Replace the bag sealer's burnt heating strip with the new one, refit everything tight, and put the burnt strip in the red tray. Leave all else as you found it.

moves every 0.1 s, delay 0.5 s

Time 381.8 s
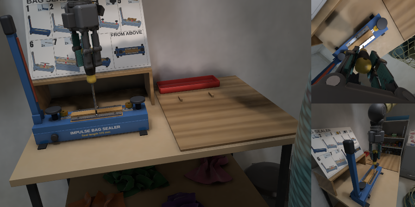C524 R452549446498600500559501420031e558437421

hold
hold
hold
R499500499e494500493
R498496499e492500488
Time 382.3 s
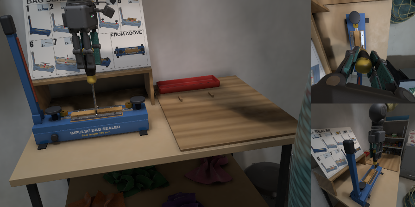C524 R453549445499600500479500402031e550433402

R498492499500496499500e494499487
R499489499500488500500
R500491500500469500500
R500496502500451500500e519502536
R499499502499443500500e520506544
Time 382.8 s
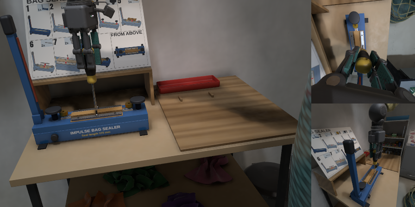C524 R453549445499600500479500402031e549433400

R499499502499441500500
R499500501499442500500e517513543
R498500500499443500500
R498500501499442500500e514518540
R498501500500442500500
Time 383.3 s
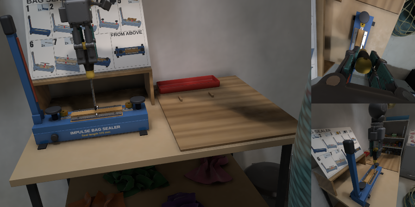C524 R452545445500600501523500403031e552433405

R498501500500442500500e510521536
R498500499499442500500
R498500500499442500500e508523533
R498501499500442500500
R498501499500443500500e504523526
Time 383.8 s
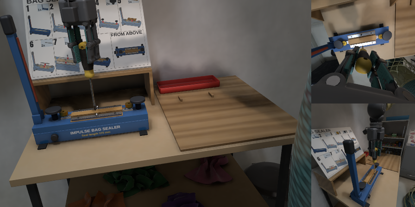C524 R451545446500600500598500479031e561440428

R499500498500445499500e504524525
R499500499500445499500
R500500498499445500500e503522520
R500500497499446500500
R501500498500446500500e503521517
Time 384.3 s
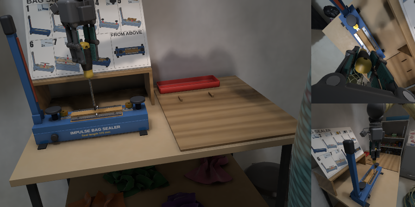C524 R450545446500600500561500579031e566452446

R501500499500446500500
R501501499500447499500e502520515
R501500498500448499500
R501500498499448500500e502517512
R502500498499447500500e502519512
